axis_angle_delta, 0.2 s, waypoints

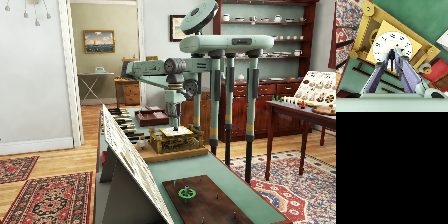R 408 394 136, 0 0 -100, 84 55 0, 15. Base. Camera 694 1397 415, -24 -95 -22, -97 25 -2

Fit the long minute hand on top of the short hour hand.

position: 0.0 0.0 -0.5; rotation: 0.80 -0.33 -0.50 0.1; gripper: 0.7
base: 0.0 0.0 0.0
